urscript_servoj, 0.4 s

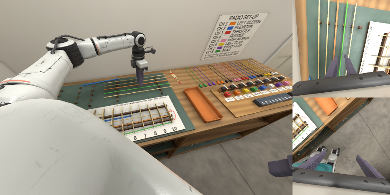R joints 131 60 -98 129 -56 98 -109, 296 -225 269, 0 0 -100, 0 -100 0, 128. L joints 86 51 -88 73 91 -90 -6, 532 365 76, -5 -3 -100, -47 -88 5, 26. Torso joints 396. Base. Head 34 49. Camera 135 44 503, 55 37 -75, 56 -83 0
servoj([2.2824, 1.0409, -1.7018, 2.2559, -0.9851, 1.7152, -1.9067]) # right
rq_move(0) # right
servoj([1.4942, 0.8876, -1.5326, 1.2771, 1.5819, -1.5715, -0.1024]) # left
rq_move(202) # left
set_torso([0.396])
set_base([0.000, 0.000, 0.0000])
set_head([0.5979, 0.8492])

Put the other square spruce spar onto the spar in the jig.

servoj([1.4925, 0.7622, -1.5268, 1.1006, 1.5322, -1.5444, -0.3854]) # left
set_base([0.000, 0.000, -0.0002])
